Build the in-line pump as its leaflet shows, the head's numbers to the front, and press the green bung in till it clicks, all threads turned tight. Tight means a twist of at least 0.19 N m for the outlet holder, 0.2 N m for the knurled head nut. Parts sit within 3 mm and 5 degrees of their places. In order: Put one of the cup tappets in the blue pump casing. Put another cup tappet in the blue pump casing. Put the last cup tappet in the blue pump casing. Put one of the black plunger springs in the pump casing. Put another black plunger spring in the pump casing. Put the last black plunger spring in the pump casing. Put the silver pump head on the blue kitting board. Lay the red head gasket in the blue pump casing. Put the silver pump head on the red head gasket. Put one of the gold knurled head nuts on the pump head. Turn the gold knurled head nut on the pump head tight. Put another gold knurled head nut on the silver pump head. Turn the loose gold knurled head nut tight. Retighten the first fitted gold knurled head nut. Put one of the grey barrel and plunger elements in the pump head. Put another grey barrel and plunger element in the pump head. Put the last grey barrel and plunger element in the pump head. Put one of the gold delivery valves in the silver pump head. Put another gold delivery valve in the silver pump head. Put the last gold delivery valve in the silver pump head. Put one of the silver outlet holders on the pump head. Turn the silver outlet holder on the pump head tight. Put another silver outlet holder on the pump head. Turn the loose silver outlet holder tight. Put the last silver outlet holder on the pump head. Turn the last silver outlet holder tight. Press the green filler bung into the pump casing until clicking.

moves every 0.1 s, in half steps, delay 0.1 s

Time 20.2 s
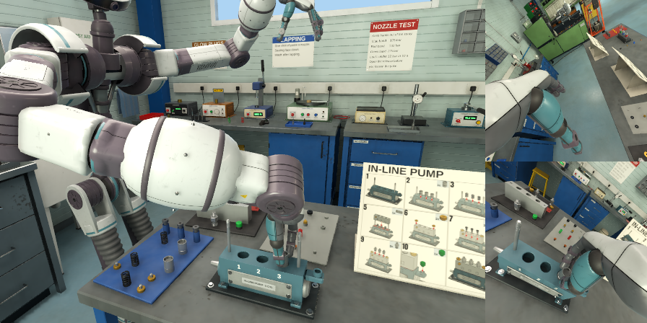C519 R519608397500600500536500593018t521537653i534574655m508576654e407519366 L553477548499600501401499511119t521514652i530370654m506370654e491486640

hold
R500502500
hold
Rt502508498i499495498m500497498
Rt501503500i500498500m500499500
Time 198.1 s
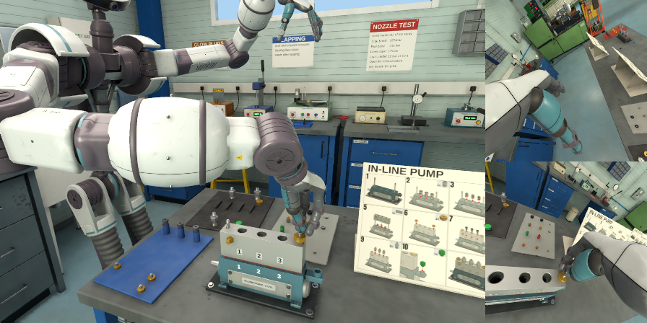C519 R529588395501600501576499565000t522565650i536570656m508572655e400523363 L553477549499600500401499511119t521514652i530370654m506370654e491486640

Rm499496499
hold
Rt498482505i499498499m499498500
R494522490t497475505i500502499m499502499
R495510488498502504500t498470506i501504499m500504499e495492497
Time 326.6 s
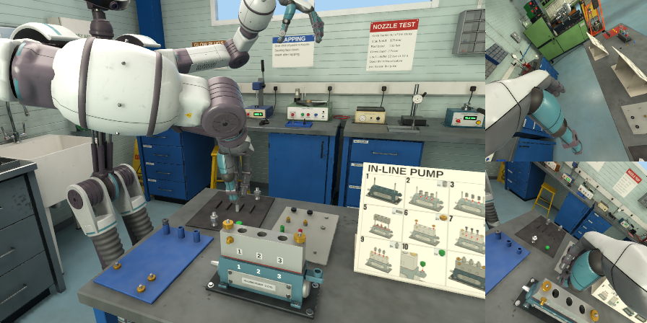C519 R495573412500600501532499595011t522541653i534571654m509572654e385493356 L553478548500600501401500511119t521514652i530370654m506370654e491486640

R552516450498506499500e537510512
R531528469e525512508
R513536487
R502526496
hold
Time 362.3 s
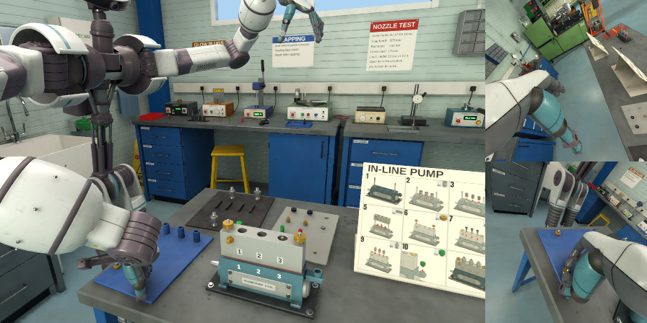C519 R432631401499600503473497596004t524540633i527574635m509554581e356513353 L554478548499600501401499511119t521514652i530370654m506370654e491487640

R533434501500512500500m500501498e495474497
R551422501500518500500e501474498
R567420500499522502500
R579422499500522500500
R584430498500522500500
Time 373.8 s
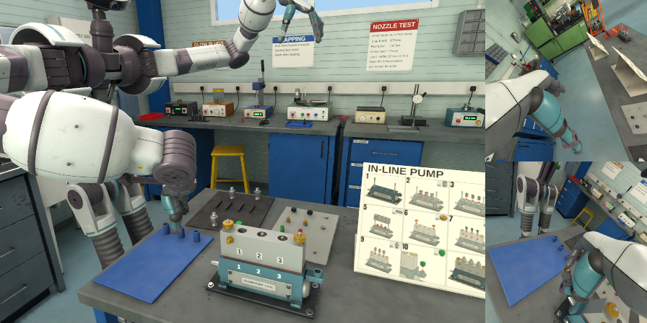C519 R460594413499600501492499600004t524541633i527576635m509556579e368502353 L553478548499600501401499511119t521514652i530370654m506370654e491486640

R595458481499536497500e538488504
R598460480499536497500e542486505
R598472480498534499500e548490506
R600480479498534499500e551492510
R585502482498530499500e546500510
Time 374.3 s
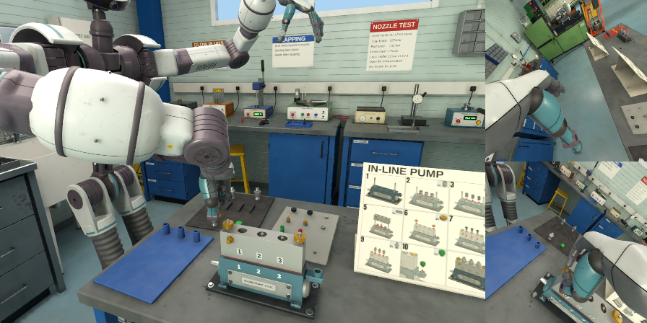C519 R484585408499600501522499598004t524541633i527576636m509556579e378499354 L553478548499600501401499511119t521514652i530370654m506370654e491486640

R565520486497524496500e536506509
R535538493497514496500e524514505
R515540496499506497500
R501528498
R498510499t501504498i501496498
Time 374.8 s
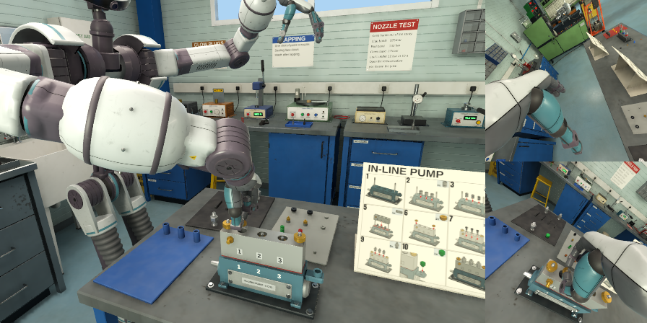C519 R496593406499600501536500593004t524541633i527576636m509556579e387502357 L553478548499600501401499511119t521514652i530370654m506370654e491486640

Rt500502499i500497499m500500501
Rm500499503
hold
Rm500500503
R500504500
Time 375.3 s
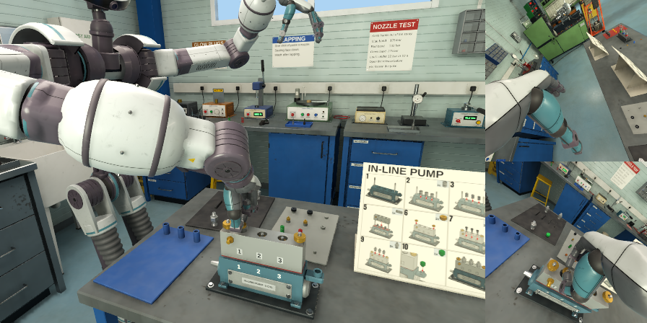C519 R496592406500600500536500593004t524541633i526575636m509555582e387502356 L553478548499600501401499511119t521514652i530370654m506370654e491486640

R502512501
R502516501
R500514500
R500510500
hold
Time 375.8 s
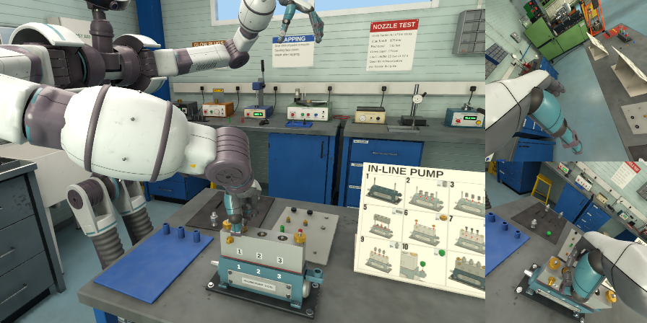C519 R496595406500600500536500593004t524541633i526575636m509555583e387504357 L553478548499600501401499511119t521514652i530370654m506370654e491486640

hold
Rt500503499
Rt500503499i500498499
Rt500500501i500499501m500499510
Rt500502501i500496501
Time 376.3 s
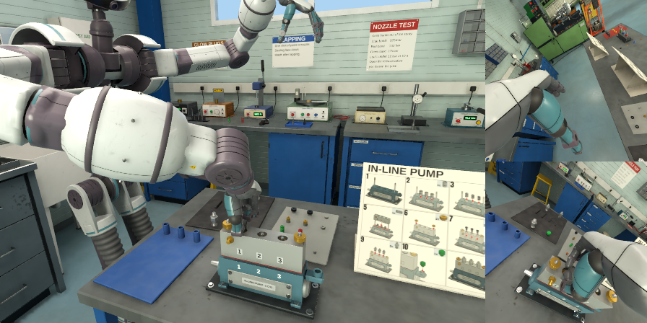C519 R496596406500600500536500593000t524545632i527572634m509555584e388504357 L553478548499600501401499511119t521514652i530370654m506370654e491486640

Rt500496501i499504501m500499505
Rt500493500i499508500m500500502
Rt500491500i499510500
hold
hold
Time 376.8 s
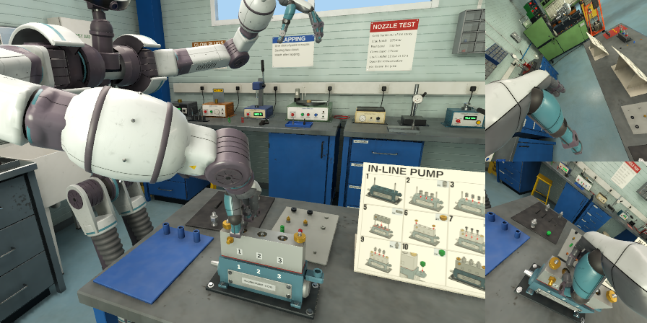C519 R496596406500600500536500593009t524537633i526580636m509554593e388504357 L553478548499600501401499511119t521514652i530370654m506370654e491486640

hold
R500496500
R500480500
R500466500
R500460500e495478497
R500466500
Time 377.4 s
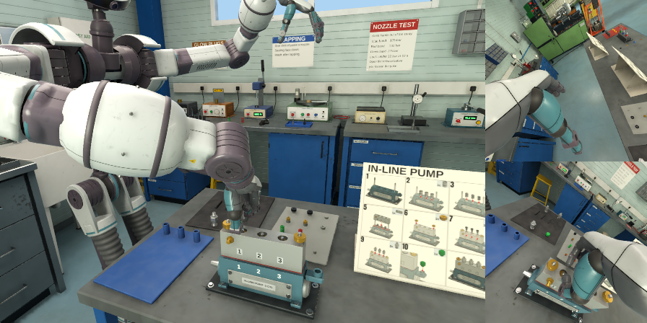C519 R496591406500600500536500593012t524536633i526581636m509554593e387501356 L553478548499600501401499511119t521514652i530370654m506370654e491486640

R500480500
hold
R501500498
hold
hold
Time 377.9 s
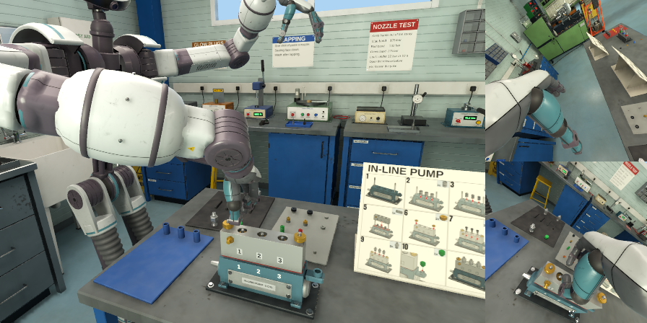C519 R496587406500600500536500593012t524536633i526581636m509554593e386500356 L553478548499600501401499511119t521514652i530370654m506370654e491487640

hold
Rt500499502i500502503m500500501
Rt500490511i499513513m499502516
Rt501473519i501531519m498518541
Rt501464517i504540513m499555555
Rt498466507i506528504m501564540
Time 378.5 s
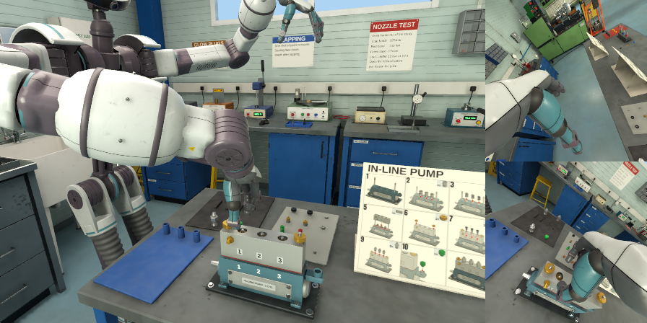C519 R496587406500600500536500593049t525516650i526607654m507563626e386500356 L553478548499600501401499511119t521514652i530370654m506370654e491487640

Rt497477499i507511499m502554516
Ri505505499m502528502
hold
hold
hold
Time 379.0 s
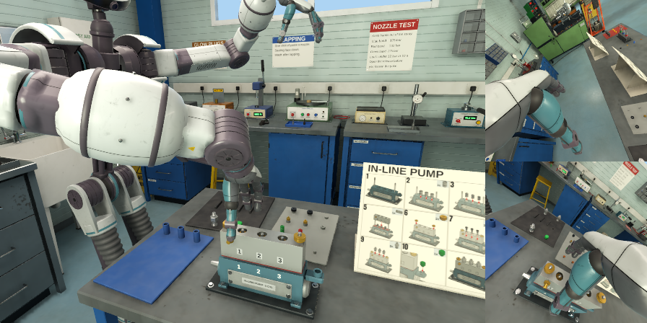C519 R496587406500600500536500593119t522486652i534629654m509630655e386500356 L553478548499600501401499511119t521514652i530370654m506370654e491487640

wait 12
R497484505t499507502i500495501m500497500
R494468517500496500500t499511502i500492501m500494500
R485466544500488500500t500513501i500490500m500491500
R475480572500482500500t500511500i500490500m500490500e508486502
R470496590500478500500t500508499i500490500m500489500e515490505
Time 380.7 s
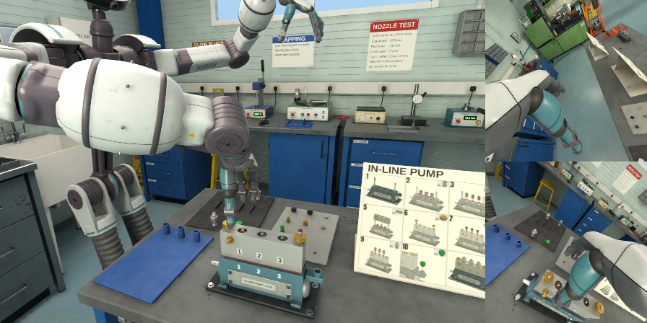C519 R493581415500600500529500596098t522501654i534617655m509621654e386498356 L553478548499600501401499511119t521514652i530370654m506370654e491487640

R467508597500476500500t500508500i500490500m500489500e521498506
R465520601500476500500t500509500i500490500m500489500e529506508
R463528600501476503500t500511500i500490500m500490500e536512509
R467528597502474501500t500510500i500490500m500490500e540512514
R467532597502474501500t500509500i500490500m500489500e546514516
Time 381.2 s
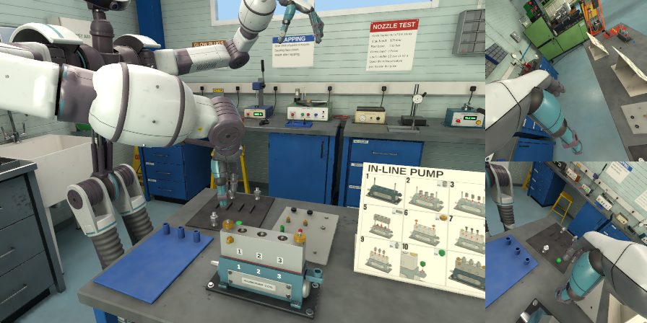C519 R483586441500600499507501600066t521515653i534600655m509603655e394499359 L553478548499600501401499511119t521514652i530370654m506370654e491486640

R465542597502476501500t500509500i500495500m500489500e551520519
R466548595502476501500t500502500i500495500m500495500e555524521
R470548590500476500500t500502500m500496500e557526524
R470556586500474500500t500499500i500499500m500499500e559530530
R471568575502476501500t500504499i500498499m500497499e558538531
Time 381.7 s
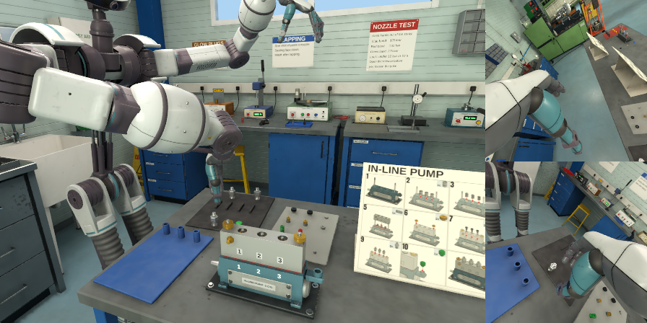C519 R473600466500600499483501599051t521522654i534593655m509593655e410505365 L553478548499600501401499511119t521514652i530370654m506370654e491486640

R477570564503478499500t500501500i500499500m500499500e554542531
R484564541501486498500t500501500i500499500e537540525
R494548517500494500500t500504500i500498500m500498500e517528515
R501524503t500501500i499500500m500499500
R497512501i500501500m500501500
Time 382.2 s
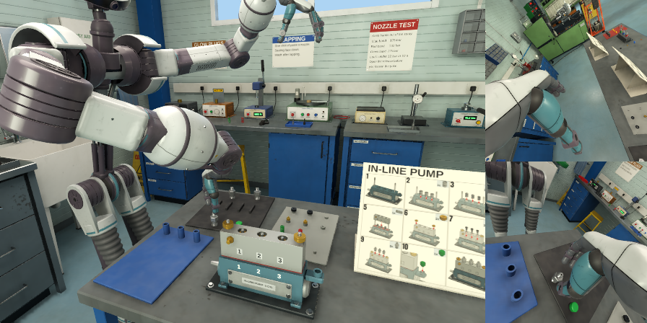C519 R470614475499600500472500596045t522525653i534591655m509591654e418513371 L554478548499600501401499511119t521514652i530370654m506370654e491486640

Ri500501500m500501500
hold
hold
hold
R500498500
R502498501
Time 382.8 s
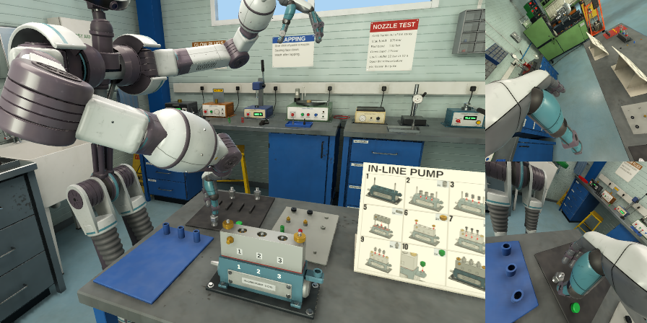C519 R470614476500600500472500596047t521524653i533592655m509592654e418513371 L553478548499600501401499511119t521514652i530370654m506370654e491486640

hold
hold
hold
R500512500t500504500i500497500m500497500
R499526502t500505500i500495500m500495500
R499536502t500505500i500495500
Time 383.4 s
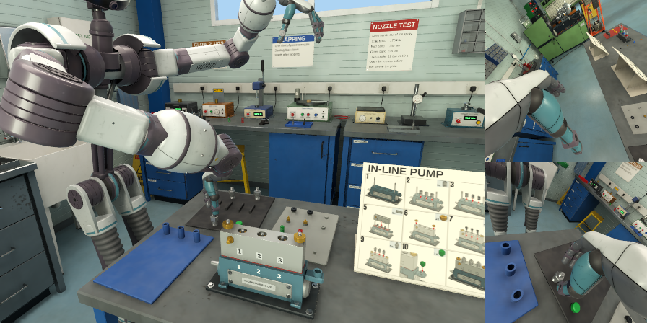C519 R470616476500600500472500596043t521526653i533590655m509590654e418514371 L553478548499600501401499511119t521514652i530370654m506370654e491486640

R502538501t500504500i500495500m500495500
R500534500t500504500i500495500m500495500e506514505
R498526499t500504500i500495500m500495500
R501512498t500504500i500495500m500495500
R500504500t500504500i500495500m500495500
